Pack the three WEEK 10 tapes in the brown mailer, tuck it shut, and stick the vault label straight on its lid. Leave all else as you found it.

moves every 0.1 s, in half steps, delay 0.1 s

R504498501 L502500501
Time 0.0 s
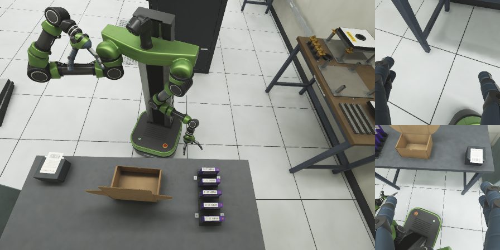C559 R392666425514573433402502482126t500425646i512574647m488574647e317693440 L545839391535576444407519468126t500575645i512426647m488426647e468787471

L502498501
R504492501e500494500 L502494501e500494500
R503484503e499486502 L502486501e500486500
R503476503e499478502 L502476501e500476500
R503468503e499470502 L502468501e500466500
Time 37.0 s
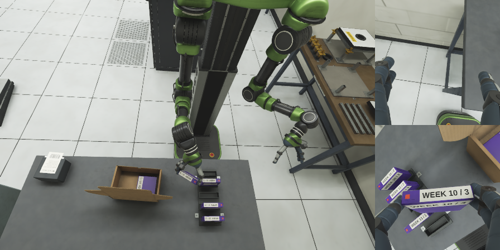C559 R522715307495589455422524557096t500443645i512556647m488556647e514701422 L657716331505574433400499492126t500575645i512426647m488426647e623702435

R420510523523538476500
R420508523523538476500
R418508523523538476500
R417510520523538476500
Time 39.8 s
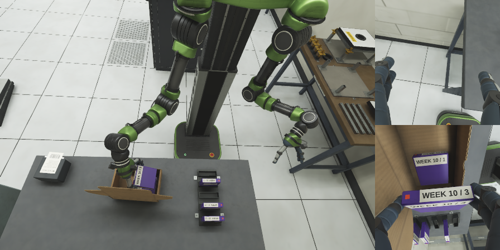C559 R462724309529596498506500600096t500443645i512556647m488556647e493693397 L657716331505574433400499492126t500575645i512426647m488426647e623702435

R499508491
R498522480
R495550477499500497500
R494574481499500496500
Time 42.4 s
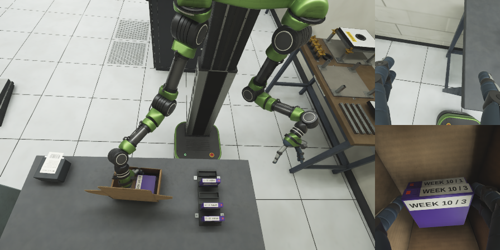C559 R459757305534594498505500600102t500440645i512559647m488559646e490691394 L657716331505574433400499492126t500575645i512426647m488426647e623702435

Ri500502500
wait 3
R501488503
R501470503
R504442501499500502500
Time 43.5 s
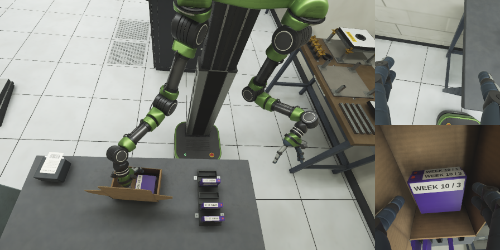C559 R460745305532595498505500600106t500438645i512561647m488561646e491692395 L657716331505574433400500492126t500575645i512426647m488426647e623702435

R567406521488480517500
R592440527482472521500
R605464532479466525500
R612480530477462524500
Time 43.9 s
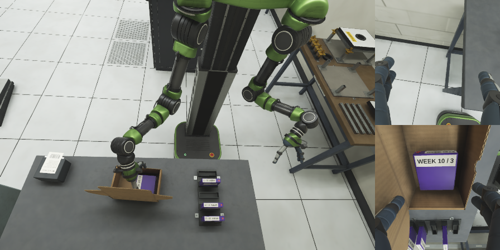C559 R470729307522597494495507600106t500438645i512561647m488561646e499696403 L657716331505574433400500492126t500575645i512426647m488426647e623702435

R611486527477462524500
R609490520475462523500
R604490510475462523500
R601492501475462523500
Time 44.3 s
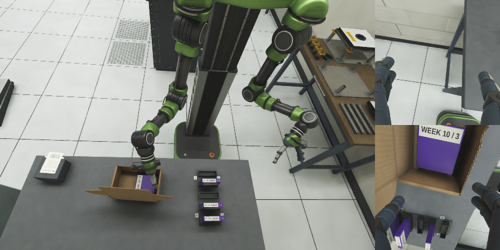C559 R484727311512598486476516596106t500438645i512561647m488561646e506699411 L657716331505574433400499492126t500575645i512426647m488426647e623702435

R598492491476462526500
R595494482476462526500
R590496472476462526500
R585496461475462523500
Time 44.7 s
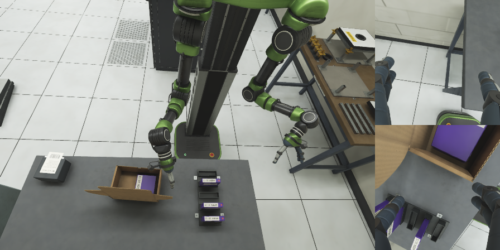C559 R500726310503597475454523586106t500438645i512561647m488561646e511701418 L657716331505574433400499492126t500575645i512426647m488426647e623702435

R582496452475462523500
R581496447475462523500
R582496446475462523500
R580498445475462523500
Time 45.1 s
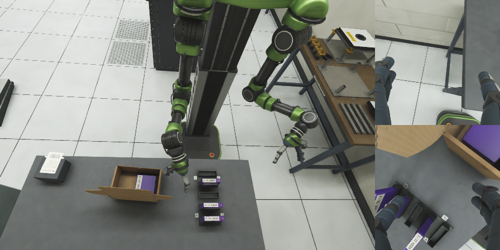C559 R513725303496593463435526571106t500438645i512561647m488561646e513701418 L657716331505574433400499492126t500575645i512426647m488426647e623702435

R580498445475462525500
R580498445476462526500
R581498443476462526500
R579496442475462523500
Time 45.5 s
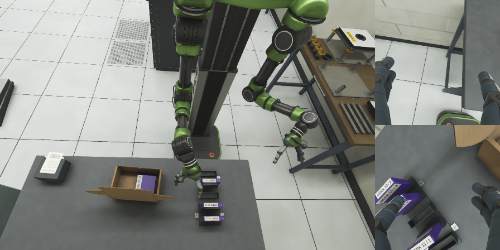C559 R525725293493586450419524553106t500438645i512561647m488561646e515700415 L657716331505574433400499492126t500575645i512426647m488426647e623702435

R578498444475462523500
R578498444475462523500
R578498444475462525500
R578498444475462525500
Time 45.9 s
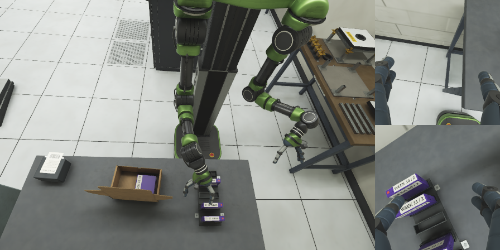C559 R538725284494578438407518532106t500438645i512561647m488561646e517699409 L657716331505574433400499492126t500575645i512426647m488426647e623702435

R578498444476462526500
R574502443477464524500
R570512444478466520500
R555526449484474516500
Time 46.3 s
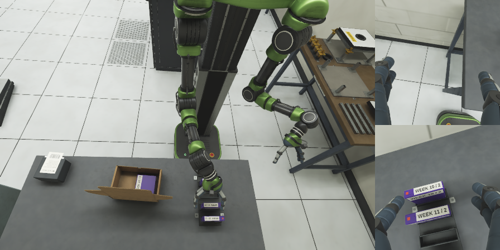C559 R550725275497569428401507511106t500438645i512561647m488561646e519697402 L657716331505574433400499492126t500575645i512426647m488426647e623702435

R535538459490482511500
R515536474
R505526487497496501500
hold
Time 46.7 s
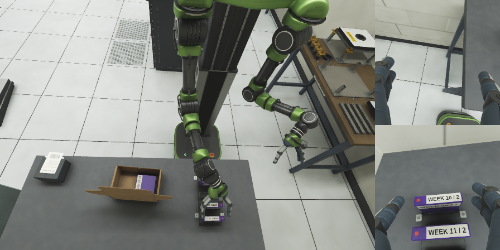C559 R557730267501563423400500499106t500438645i512561647m488561646e522695395 L657716331505574433400499492126t500575645i512426647m488426647e623702435

hold
hold
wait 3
R497498501
hold
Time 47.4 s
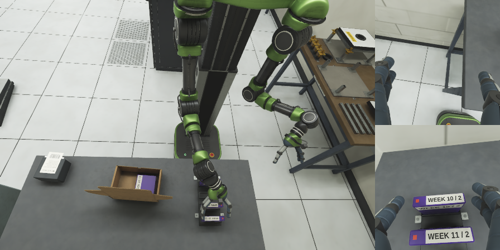C559 R557731266501563422400500499106t500438645i512561647m488561646e522694394 L657716331505574433400499492126t500575645i512426647m488426647e623702435

R497498501
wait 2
R498512499t500496500i500503499m500503500
R499526497
R499540496i500503500
R499546496
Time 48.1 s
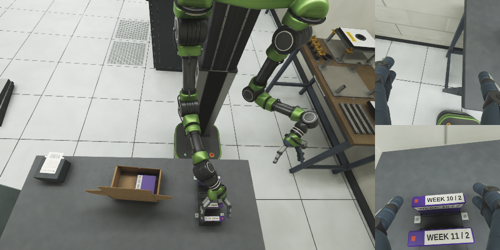C559 R557733266501563423400500499111t500435645i512563646m488563646e522694394 L657716331505574433400499492126t500575645i512426647m488426647e623702435

R499546496
R499544497
R498530499
hold
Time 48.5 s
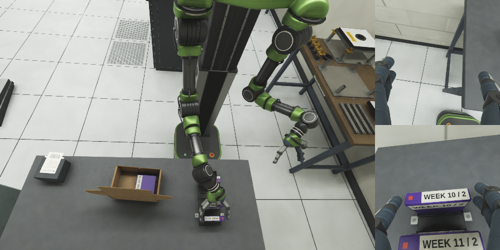C559 R557740265501563422400500499113t500434645i512565647m488564646e522693392 L657716331505574433400499492126t500575645i512426647m488426647e623702435

hold
hold
hold
Rt500505500i500496500m500495500
Rt500513500i500488500m500487500
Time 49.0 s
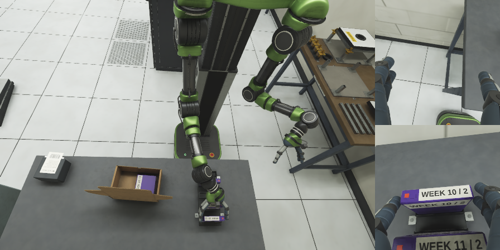C559 R557742265501563422400500499113t500434645i512565647m488564646e522693392 L657716331505574433400499492126t500575645i512426647m488426647e623702435

Rt500513500m500487500
Rt500512500i500489500m500489500
R499498502t500505501i500499500m500495501
Rt500515502i500492502m500489502
Rt500524501i500485501m500482501
Rt500525500i500482501m500479501
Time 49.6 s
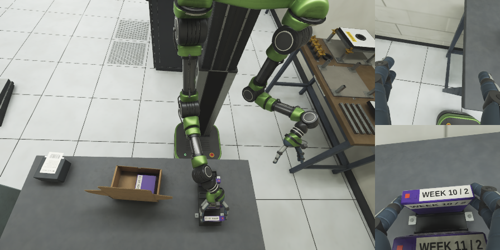C559 R557742265501563423400500499097t500443645i512557647m488557646e522693392 L657716331505574433400499492126t500575645i512426647m488426647e623702435

Rt500525499i500480500m500477500
hold
Ri500480501
Rt500525500
R499496504
R499480504
R499460502
R499430502
R499406504
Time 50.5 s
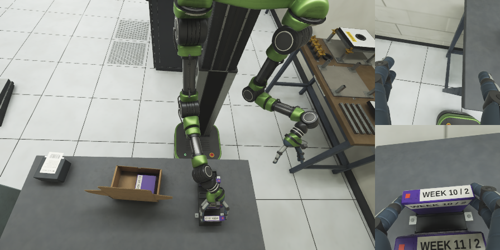C559 R557741265501563422400500499096t500444645i512557647m488557646e522693392 L657716331505574433400499492126t500575645i512426647m488426647e623702435

R497382508
R494368513501502498500
R480372527504510495500
R463388540510518489500
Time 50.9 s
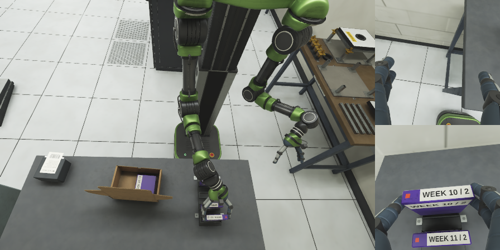C559 R557725265502563423400501499096t500444645i512557647m488557646e522694393 L657716331505574433400499492126t500575645i512426647m488426647e623702435

R444426553517526482500
R431462559520532479500
R426490563523536476500
R421500564523538476500
